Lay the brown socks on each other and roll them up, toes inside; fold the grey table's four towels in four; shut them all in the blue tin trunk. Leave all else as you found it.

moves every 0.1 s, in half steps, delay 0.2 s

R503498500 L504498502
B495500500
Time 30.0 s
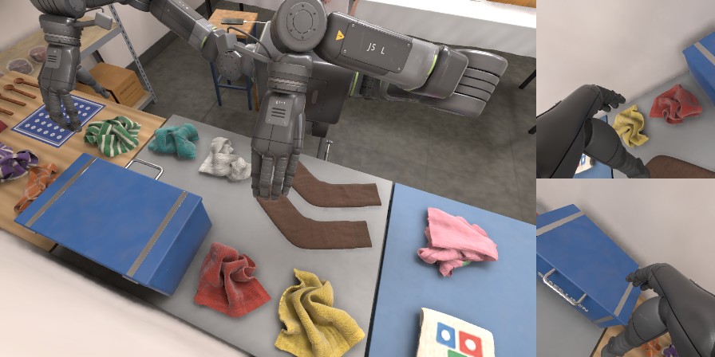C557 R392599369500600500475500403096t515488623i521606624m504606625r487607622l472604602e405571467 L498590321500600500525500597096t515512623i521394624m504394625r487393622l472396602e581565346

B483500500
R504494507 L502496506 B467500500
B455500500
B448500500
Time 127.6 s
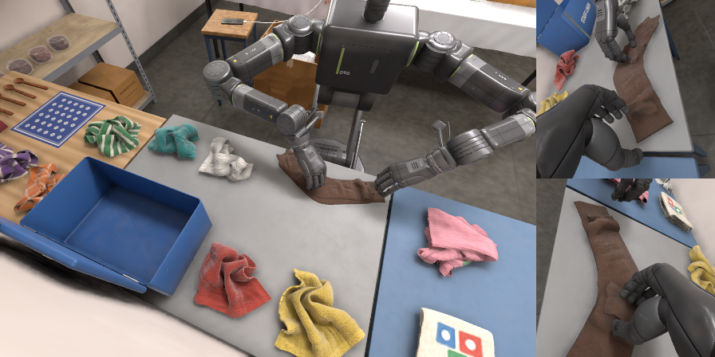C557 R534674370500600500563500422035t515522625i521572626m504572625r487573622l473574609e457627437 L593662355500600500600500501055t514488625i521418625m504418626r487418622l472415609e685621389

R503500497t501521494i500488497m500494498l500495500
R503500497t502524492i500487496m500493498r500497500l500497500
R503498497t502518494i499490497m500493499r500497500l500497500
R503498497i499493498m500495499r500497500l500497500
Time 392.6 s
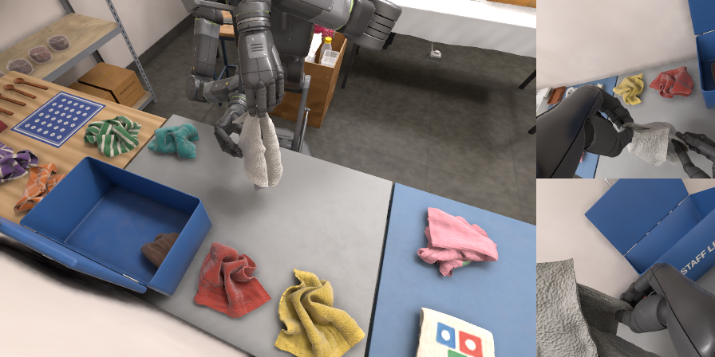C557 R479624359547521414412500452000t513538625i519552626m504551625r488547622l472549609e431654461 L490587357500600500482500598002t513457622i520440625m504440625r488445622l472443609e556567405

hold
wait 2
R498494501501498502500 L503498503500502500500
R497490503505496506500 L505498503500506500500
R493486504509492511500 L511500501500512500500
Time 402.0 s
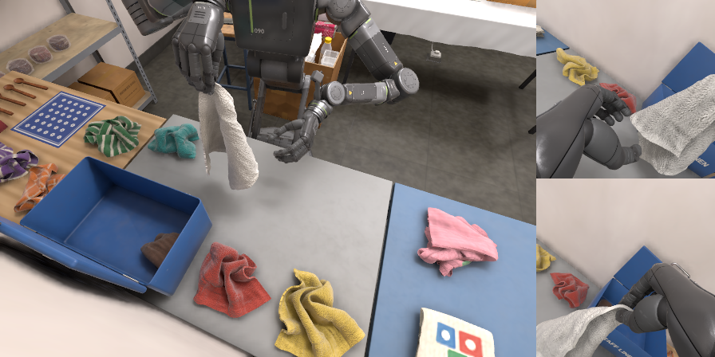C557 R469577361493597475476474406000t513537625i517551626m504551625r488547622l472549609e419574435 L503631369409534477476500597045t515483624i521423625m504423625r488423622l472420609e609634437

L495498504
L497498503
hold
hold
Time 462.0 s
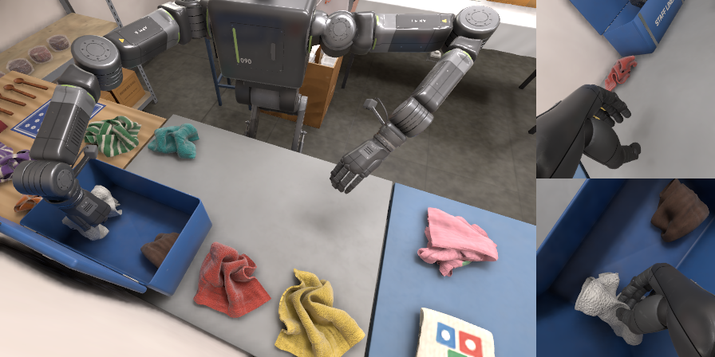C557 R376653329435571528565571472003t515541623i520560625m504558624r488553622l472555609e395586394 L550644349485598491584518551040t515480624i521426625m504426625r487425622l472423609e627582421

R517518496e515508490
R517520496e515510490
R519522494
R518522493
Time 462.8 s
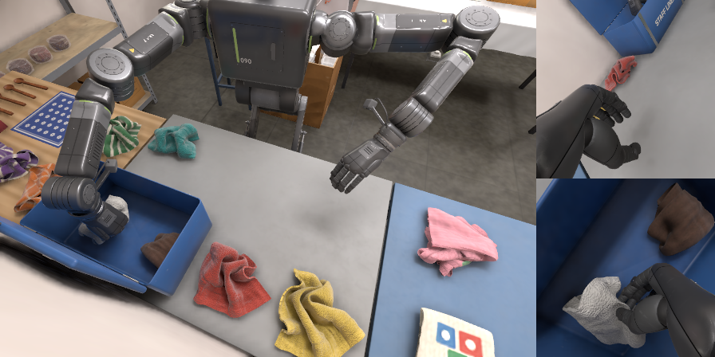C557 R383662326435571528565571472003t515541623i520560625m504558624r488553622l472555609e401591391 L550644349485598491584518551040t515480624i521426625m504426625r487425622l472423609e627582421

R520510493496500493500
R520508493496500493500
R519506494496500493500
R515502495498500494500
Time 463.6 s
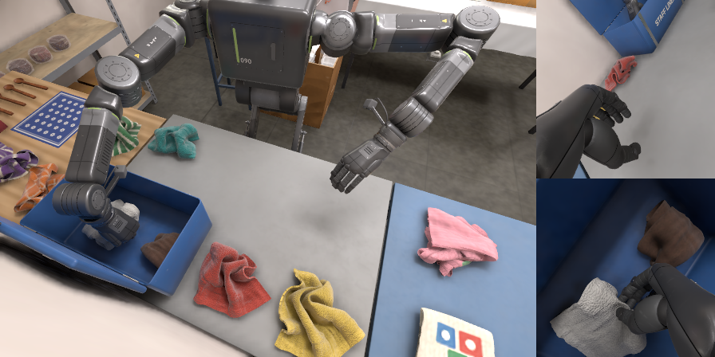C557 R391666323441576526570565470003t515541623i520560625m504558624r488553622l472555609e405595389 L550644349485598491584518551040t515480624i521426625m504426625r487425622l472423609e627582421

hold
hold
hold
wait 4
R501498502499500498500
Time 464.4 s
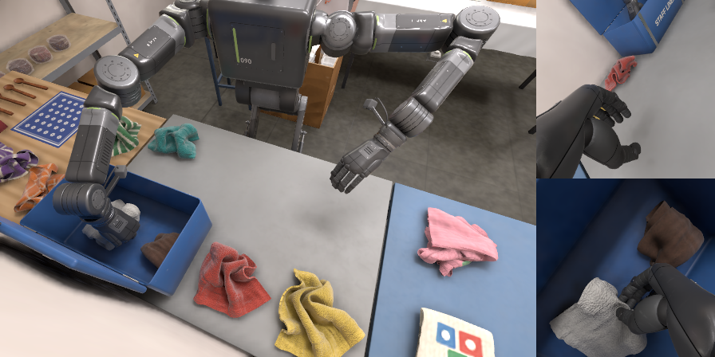C557 R391666323441577526570564470003t515541623i520560625m504558624r488553622l472555609e404595389 L550644349485598491584518551040t515480624i521426625m504426625r487425622l472423609e627582421

R503502500497500497500
R504504499498500494500
R504508499496500493500
R507510499495500491500
R507512499497500490500
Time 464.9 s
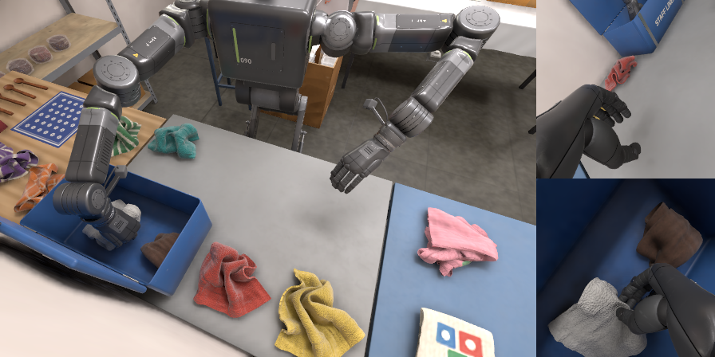C557 R392667323443579525572562469003t515541623i520560625m504558624r488553622l472555609e404595390 L550644349485598491584518551040t515480624i521426625m504426625r487425622l472423609e627582421

R509512498495500488500
R509512498495500488500
R507510499495500491500
R507510499495500491500
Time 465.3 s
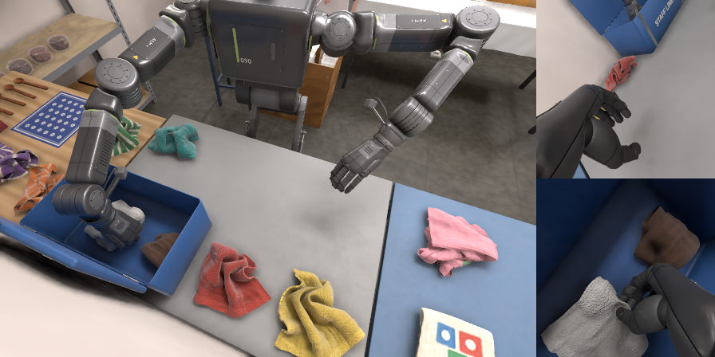C557 R394670322449583522576556467003t515541623i520560626m504558624r488553622l472555609e403597390 L550644349485598491584518551040t515480624i521426625m504426625r487425622l472423609e627582421

R506508500496500493500
R504506502
R503504500
R501502502500500497500
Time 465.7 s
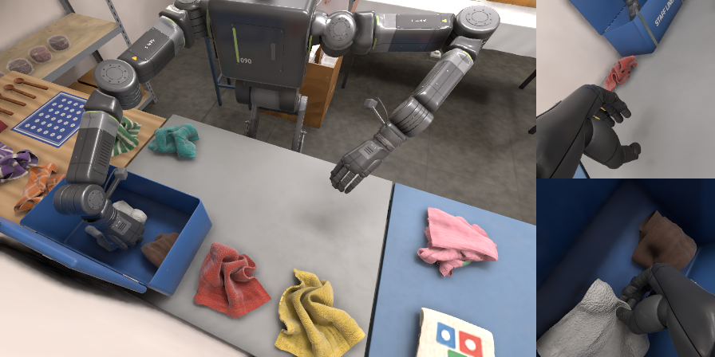C557 R395672322453586520579551466003t515541623i520560626m504558624r488553622l472555609e402598391 L550644349485598491584518551040t515480624i521426625m504426625r487425622l472423609e627582421

R501502502
Rm500493498
hold
R501502502499500498500t503521490i500484494m500495498r500501500l500501500
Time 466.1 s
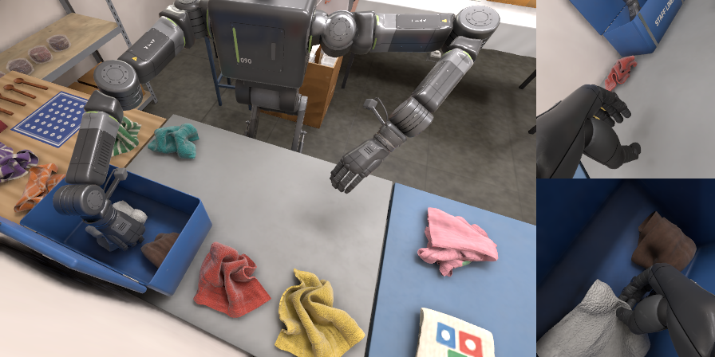C557 R395672322454587520579550466003t515541623i520560626m504558624r488553622l472555609e402599391 L550644349485598491584518551040t515480624i521426625m504426625r487425622l472423609e627582421

R501502502499500496500t501508496i500492497m501500499r499505500l500505500
R503500500496500493500t500494500i500501499m501505500r500508500l500507500
R503502500494498487500t500489502i500504500m500506501r500508500l501508500
R503500500494500484500t500489501i500504500m500506501r500507500l500507500
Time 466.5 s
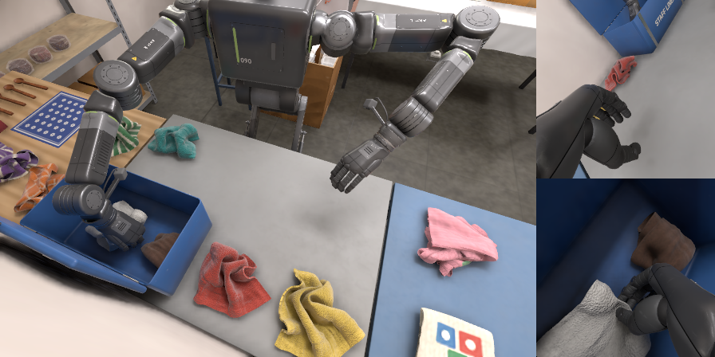C557 R396672321455587519580549465005t515540623i521561626m504559624r487556622l472558609e402599391 L550644349485598491584518551040t515480624i521426625m504426625r487425622l472423609e627582421

R501500502494500484500t500491501m500503501
R501500502494500484500m500501500l500502500
R501500502491500484500
R501500502491500484500t500492500i500505500m500505500r500506500l500506500e482500510
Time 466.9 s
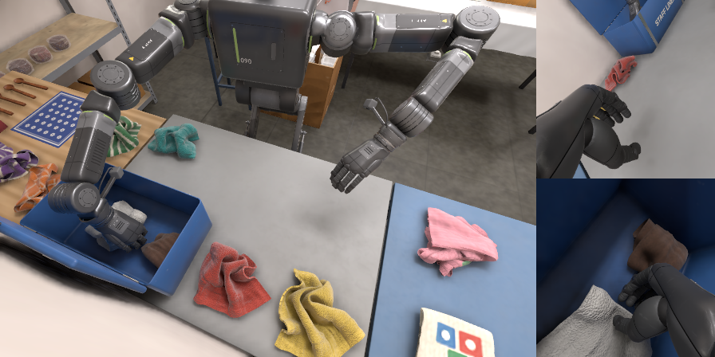C557 R398672321466593515585537464022t515527624i521565625m504565626r487565622l472567609e399600393 L550644349485598491584518551040t515480624i521426625m504426625r487425622l472423609e627582421

R501498502491500484500t501486499i500511500m500511500r500511500l500511500
R501498502494500484500t501486499
R501498502494500484500
R502496499493500482500
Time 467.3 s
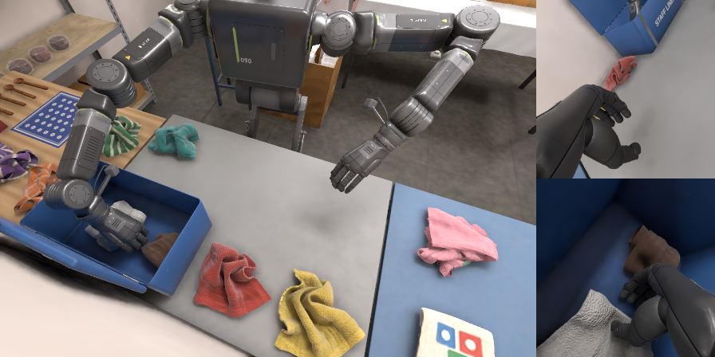C557 R399672320476597510589526462043t515516624i521574625m504574625r487574622l472576609e395601395 L550644349485598491584518551040t515480624i521426625m504426625r487425622l472423609e627582421

R500494500491500484500t501498500
R500494503493500482500t500500501
R501494502493500482500t500502501
R501494502494500484500t500504501
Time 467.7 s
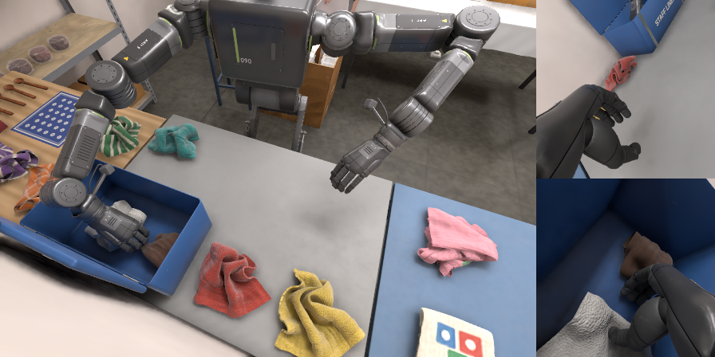C557 R400672320488599505591514461049t515511624i521576625m504576625r487576622l472577609e393603397 L550644349485598491584518551040t515480624i521426625m504426625r487425622l472423609e627582421

R501494502493500485500t500505500
R500488500492500488500t500507500
R500480500496500493500t501507500
R501472502t501507500
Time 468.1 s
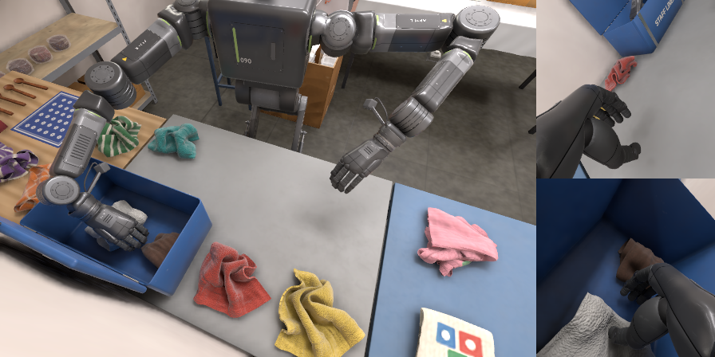C557 R400670320498600501592502461048t515513624i521576625m504576625r487576622l472577609e391604399 L550644349485598491584518551040t515480624i521426625m504426625r487425622l472423609e627582421

R500468503501500502500t500506500
R495464504t500502500
R495464504501500504500t500499500
R497460503501502504500
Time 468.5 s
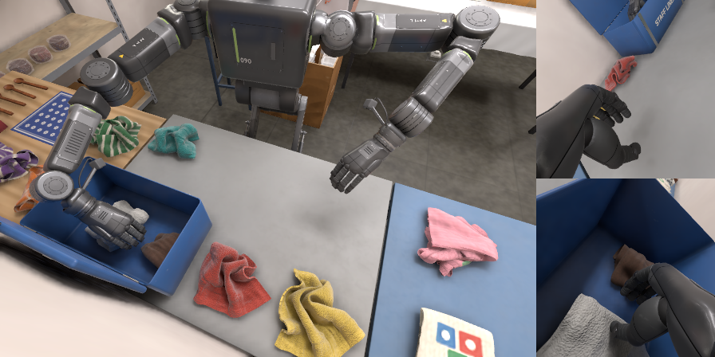C557 R400665320498600501592502461040t515520625i521576625m504576625r487576622l472577609e389601399 L550644349485598491584518551040t515480624i521426625m504426625r487425622l472423609e627582421

R500460503
R500452503500504500500t500499500e485466507
R504444505500508497500
R505434503499510498500
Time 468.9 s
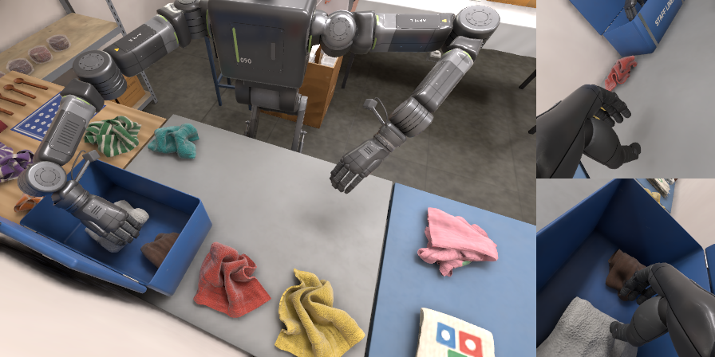C557 R400657320496600502591504460042t515519625i521576625m504576625r487576622l472577609e387596401 L550644349485598491584518551040t515480624i521426625m504426625r487425622l472423609e627582421

R508430503499512498500
R508430503497512497500
R508432503499512496500
R508434503499512496500
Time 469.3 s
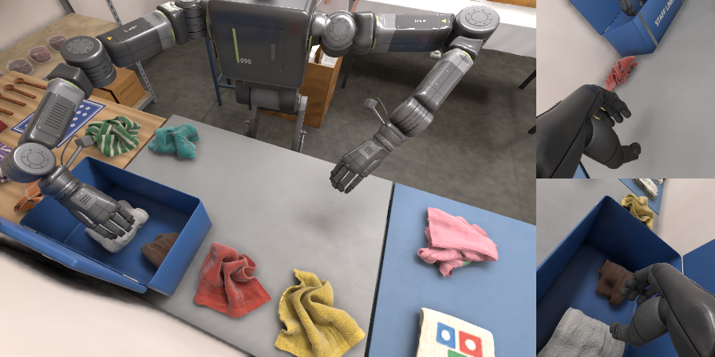C557 R402643320497600501588503452042t515518624i521576625m504576625r487576622l472577609e382589404 L550644349485598491584518551040t515480624i521426625m504426625r487425622l472423609e627582421

R510432502499512498500e492460512
R508440503499510498500
R505454503499508498500
R503474503
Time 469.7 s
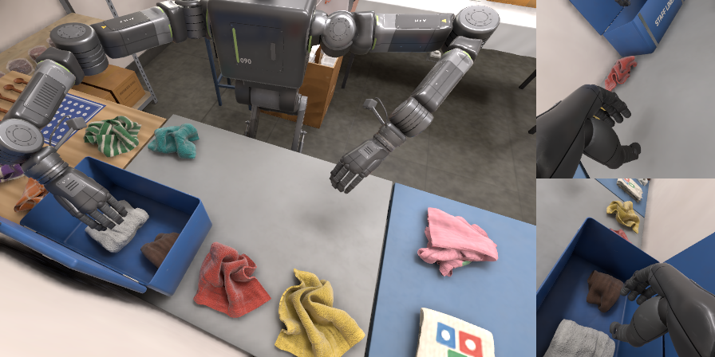C557 R403632320499600500584501446042t515518624i521576625m504576625r487576622l472577609e380584407 L550644349485598491584518551040t515480624i521426625m504426625r487425622l472423609e627582421

hold
R498496501
hold
hold
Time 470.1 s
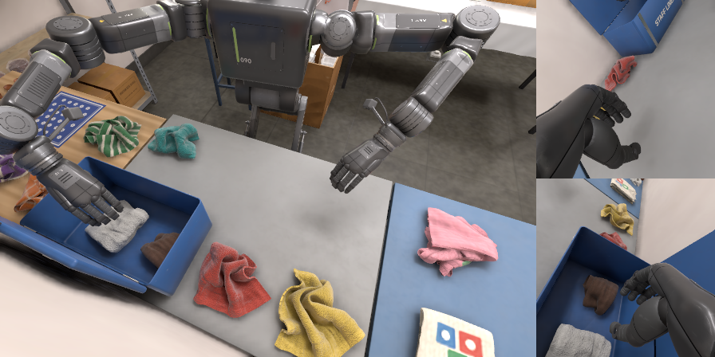C557 R404627320500600500583500444042t515518624i521576625m504576625r487576622l472577609e380580408 L550644349485598491584518551040t515480624i521426625m504426625r487425622l472423609e627582421

R492498507500502500500
R482498513501502502500
R467496523503504503500
R455494531504506505500
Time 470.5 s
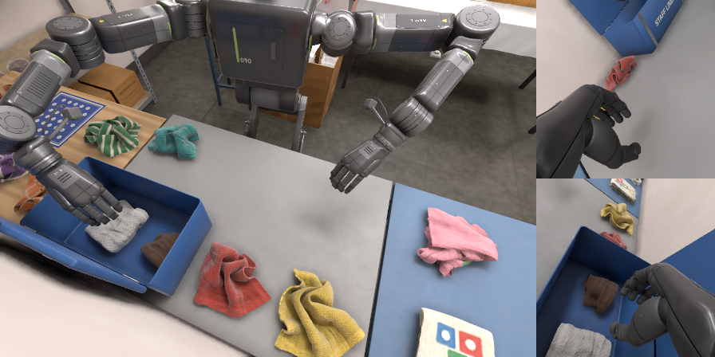C557 R403627321499600500582501443042t515518624i521576625m504576625r487576622l472577609e380580408 L550644349485598491584518551040t515480624i521426625m504426625r487425622l472423609e627582421

R445492534505508506500
R442492537505510506500
R442492537505510506500e479484531
R442494537507508508500
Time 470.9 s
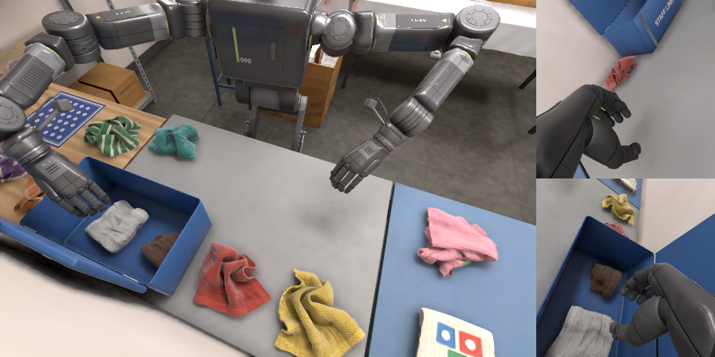C557 R394626326496600503580505440042t515518624i521576625m504576625r487576622l472577609e376579413 L550644349485598491584518551040t515480624i521426625m504426625r487425622l472423609e627582421

R443492535507508508500
R449494533505508506500
R461494525504506505500
R475496517503504503500
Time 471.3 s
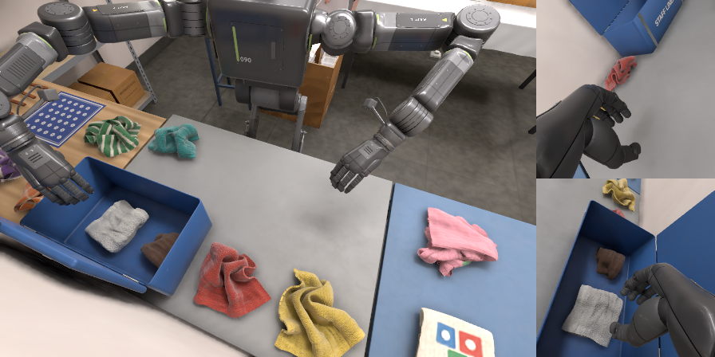C557 R381625334491599508575512435042t515518624i521576625m504576625r487576622l472577609e371577420 L550644349485598491584518551040t515480624i521426625m504426625r487425622l472423609e627581421

R487496509
R495498504
hold
hold
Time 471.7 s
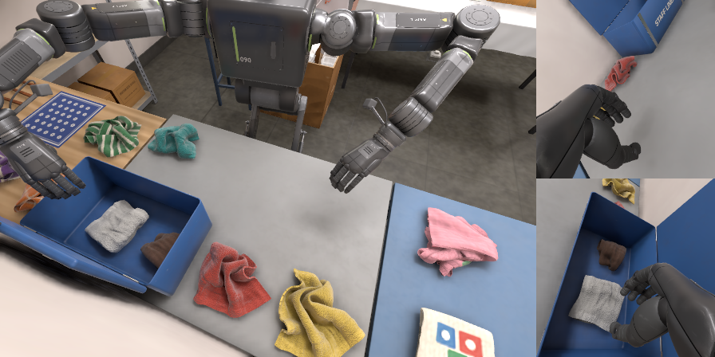C557 R377625337490599509573514434042t515518624i521576625m504576625r487576622l472577609e370577422 L550644349485598491584518551040t515480624i521426625m504426625r487425622l472423609e627581421

hold
R501498502
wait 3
R507502496503498503500t500494500i500505500m500505500r500506500l500506500
R516506488504494507500t500492500i500507500m500508500r500508500l500508500
R531512478506486510500i500506500m500506500
R541518470510482515500
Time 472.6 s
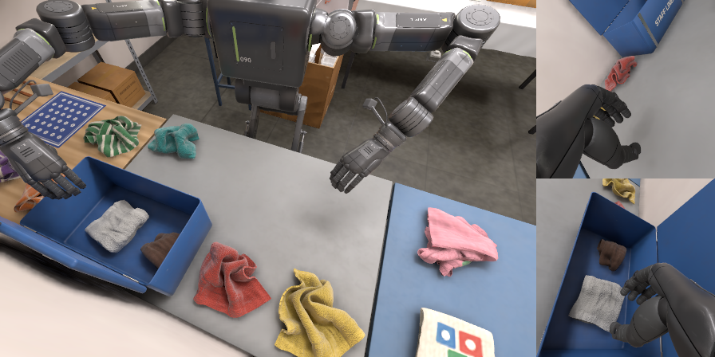C557 R378625336489599510574515434045t515517625i521577625m504577625r487577622l472579609e370577421 L550644350485598491584518551040t515480624i521426625m504426625r487425622l472423609e627581421

R550522463513478518500
R552526463513478518500e561494429
R547528465512480516500e561500437
R538530470510482515500
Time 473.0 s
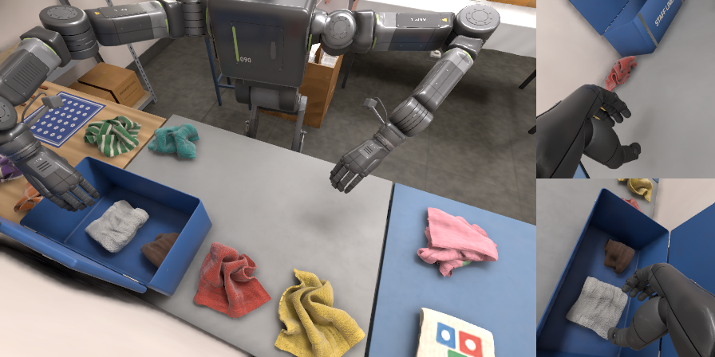C557 R386629330477596515580528446057t515510625i521583625m504583625r487584622l472585609e381576407 L550644349485598491584518551040t515480624i521426625m504426625r487425622l472423609e627581421

R529538478508486512500
R517546486505490512500
R509550489503494510500
R506550492504496507500
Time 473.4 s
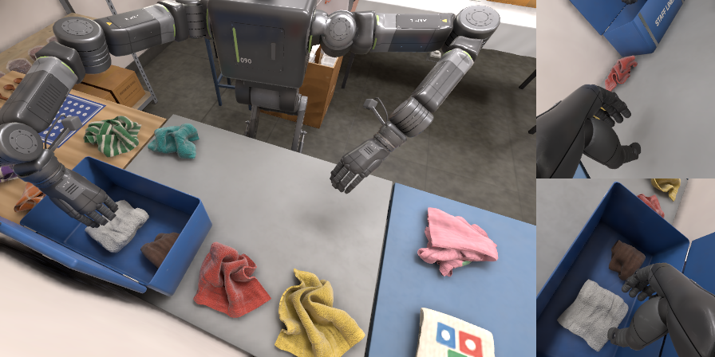C557 R393635324466592518582538457057t515510624i521583625m504583625r487584622l472585609e389578399 L550644349485598491584518551040t515480624i521426625m504426625r487425622l472423609e627582421

R506550492504496507500
R508548491504496507500t500501500i500499500m500499500r500499500l500499500
R506546492502496509500
R506544495502496506500
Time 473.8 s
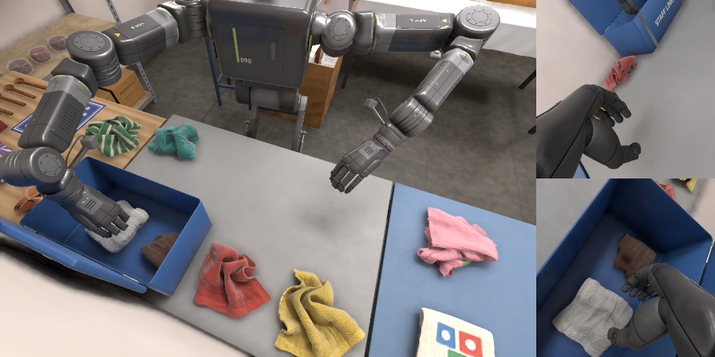C557 R395647322459589520581545462057t515510624i521583625m504583625r487584622l472585609e396585394 L550644349485598491584518551040t515480624i521426625m504426625r487425622l472423609e627582421

R503538497502496506500
R502532499501498504500
R501528502501500504500
R500526503501500504500
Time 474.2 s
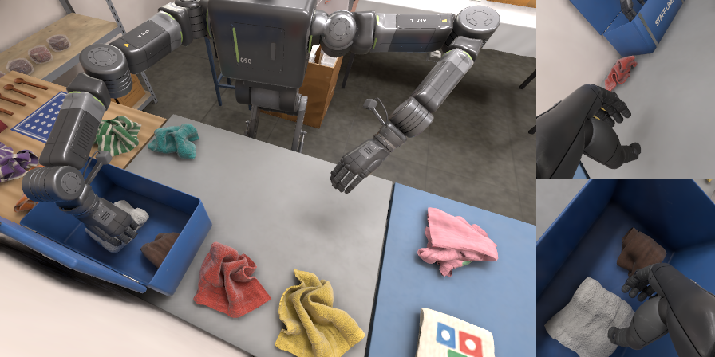C557 R396655320455587521579549464056t515511624i521582625m504582625r487583622l472584609e400590392 L550644349485598491584518551040t515480624i521426625m504426625r487425622l472423609e627582421

R500526503501500504500
R498528501501500504500
R498528501
R500526503503500503500
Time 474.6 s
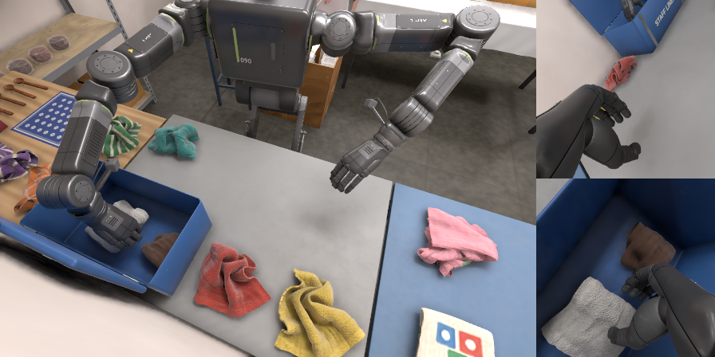C557 R396662320452585522578552465056t515511624i521582625m504582625r487583622l472584609e403594390 L550644349485598491584518551040t515480624i521426625m504426625r487425622l472423609e627582421

R500526503501500504500
R501522502
R498518501500500503500
R498510501501500502500
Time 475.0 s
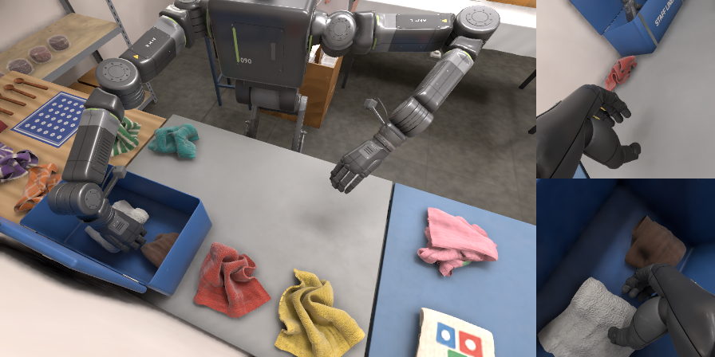C557 R396667320450584523576555466056t515511624i521582625m504582625r487583622l472584609e405597389 L550644349485598491584518551040t515480624i521426625m504426625r487425622l472423609e627582421

R498504501
hold
hold
hold
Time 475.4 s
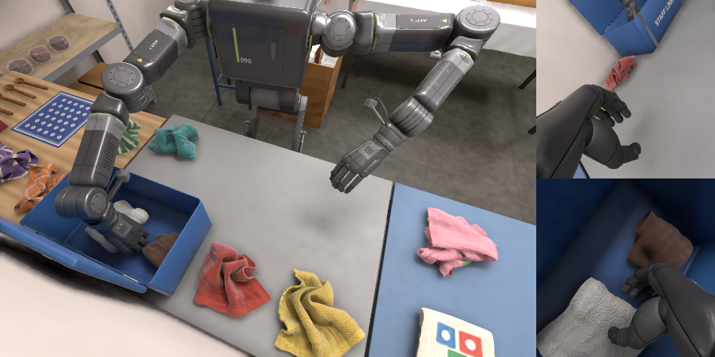C557 R396669320449583523576556466056t515511624i521582625m504582625r487583622l472584609e407599389 L550644349485598491584518551040t515480624i521426625m504426625r487425622l472423609e627582421

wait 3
R497498503
hold
hold
R500498503
hold
Rt500501500r500495500l500496500
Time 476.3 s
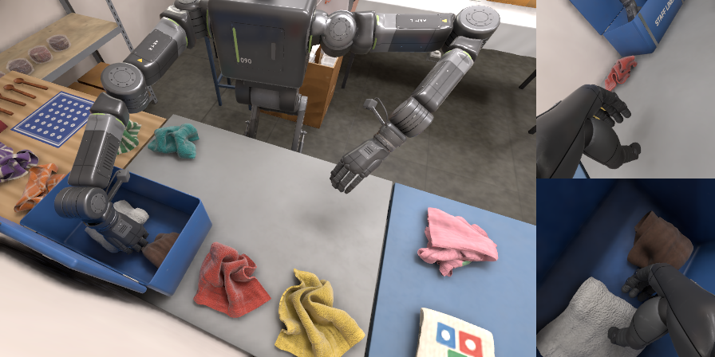C557 R396669320449583523576556466056t515511624i521582625m504582625r487583622l472584609e407599389 L550644349485598491584518551040t515480624i521426625m504426625r487425622l472423609e627582421

R500500503t500508500i500496500m500498500r500494500l500494500
Rt500502500i500498500r500498500l500499500
R500502503501500502500t500504500i500495500m500495500r500497500l500498500
R500502500t500504500i500495500m500495500r500495500l500495500
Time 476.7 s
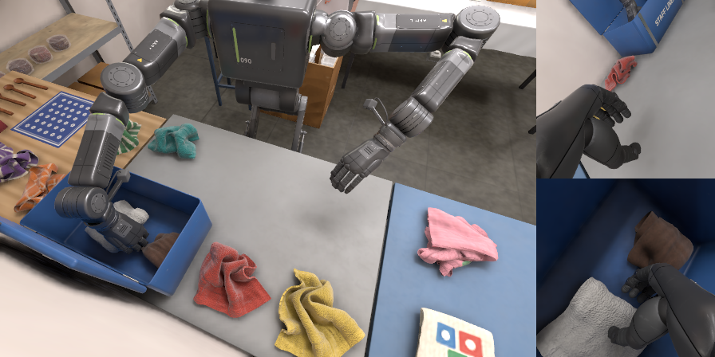C557 R396670320449583523576556466053t515513625i521581625m504581625r487579622l472580609e407599389 L550644349485598491584518551040t515480624i521426625m504426625r487425622l472423609e627582421

Ri500495500m500495500l500496500
R500502503500500503500t500504500i500495500m500495500r500495500l500495500
R500502503t500504500i500495500m500495500r500495500l500495500
Rt500504500i500495500m500495500r500494500
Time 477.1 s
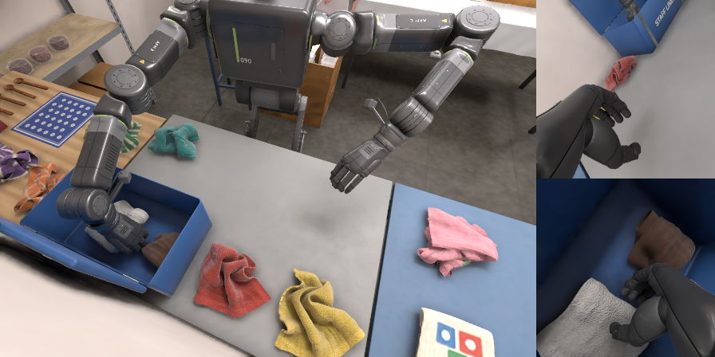C557 R396670320448582524575557466041t515519625i521574626m504575625r487573622l472576609e409600388 L550644349485598491584518551040t515480624i521426625m504426625r487425622l472423609e627582421

R500502500501500502500t500505500i500494500m500495500r500495500l500495500
R501502502503500503500t500505500i500494500m500495500r500494500l500495500
R501502502501500504500t500505500i500494500m500495500l501495500
R500500503501500504500t500506500i500494500m500495500r500494500l501494500
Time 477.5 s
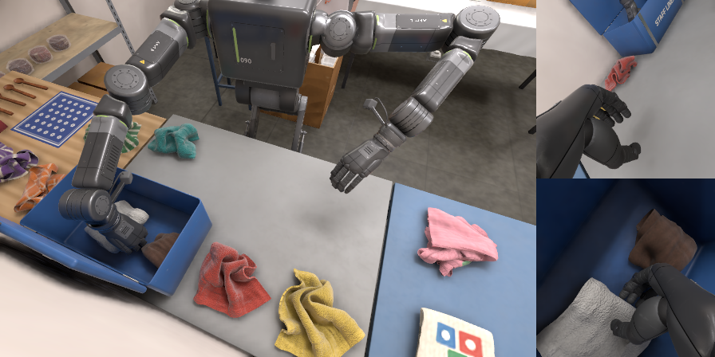C557 R396671320447582524574558467031t515523625i521568626m504569625r487567622l472571609e410600388 L550644349485598491584518551040t515480624i521426625m504426625r487425622l472423609e627582421

R500502503502500506500t500506500i500495500m500495500l500494500
R501502502t500506500m500495500
Rt500504499i500497500m500499500r500497500l500497500
Rt501514496i500492498m500496499r500494500l500494500
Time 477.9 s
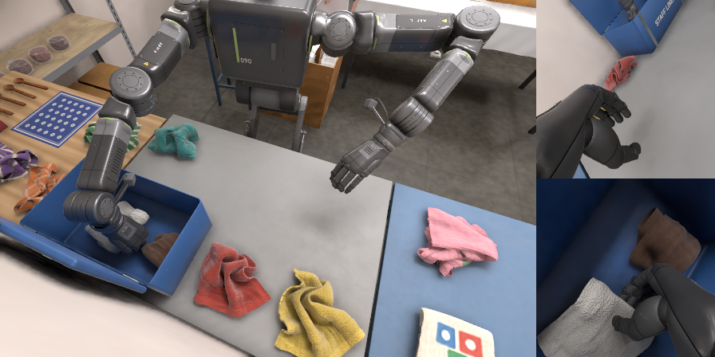C557 R397672320445579525572561468018t515529625i521561626m504563626r487561622l473563609e412601387 L550644349485598491584518551040t515480624i521426625m504426625r487425622l472423609e627582421

Rt502522492i499487495m500494497
Rt502526490i499486494m500493497
Rt502523490i499487495m500494498r500498499
Rm500495498l500499500
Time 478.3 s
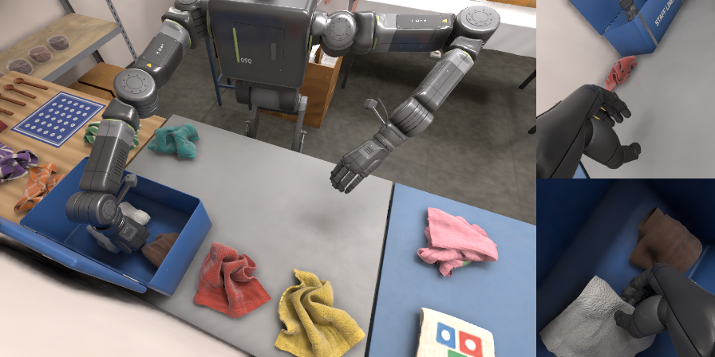C557 R397672320444579525572562468005t516537623i521556625m504558625r487555622l472557609e414602386 L550644349485598491584518551040t515480624i521426625m504426625r487425622l472423609e627582421

Rt503522490i499486495m500494498r500498500l500499500
Rt503523490i499485494r500498500l500498500
Rm501494498r500497500
Ri500484494m501494498l501498500
Rt503524490
Rm500493497r500498499
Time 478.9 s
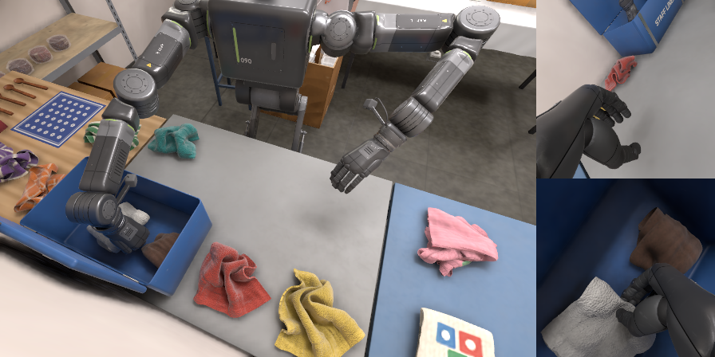C557 R397672320444579525572562468002t515540623i519556625m504556625r487553622l472554609e414602386 L550644349485598491584518551040t515480624i521426625m504426625r487425622l472423609e627582421

Rt503525489i500483493l500499500
Rr501497500l500499500
Rm501493497l500499500
hold
Rl500499500
Rm500493497r500499499
R497498503501500504500t502519492i499487495m500496498r500502499l499502500
R497498503504500507500t500507498i499495498m500499499r500505499l500505500
R500498503505500509500t499492501i500506500m500508501r500509500l500510500
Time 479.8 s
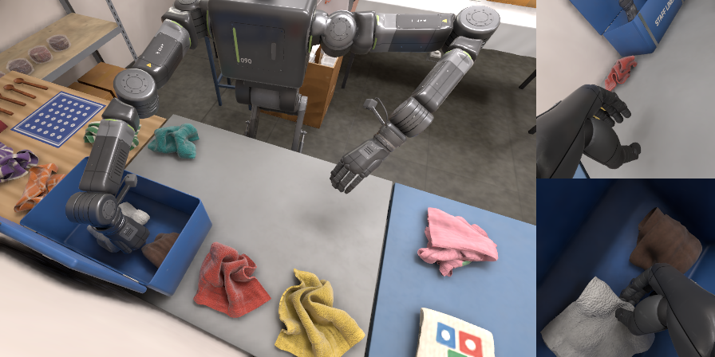C557 R397672320444579525572562468001t516540623i521556626m505555625r488550622l473551609e414602386 L550644349485598491584518551040t515480624i521426625m504426625r487425622l472423609e627582421

R500496503505500509500t499496501i500502500m500502501r500506500l500505500
R498496504502500509500t499491501i500507500m499507501r500509500l500506500
R498496504502500506500t500495501i500503500m500501500r500503500l500504500
R498496504501500504500t500490500i500507500m500506500r500507500l500508500
